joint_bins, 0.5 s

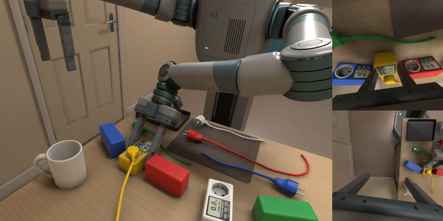R joints 106 42 -95 87 -78 96 -135, 662 -290 250, 0 0 -100, 0 100 0, 128. L joints 85 14 -108 112 -140 85 -71, 630 -2 23, 62 2 -79, -4 100 0, 60. Torso joints 660. Camera 956 313 434, -72 -50 -49, -59 80 5

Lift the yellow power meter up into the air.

128 123 129 130 130 128 135 146 158 133 150 145 167 138 112 99 128
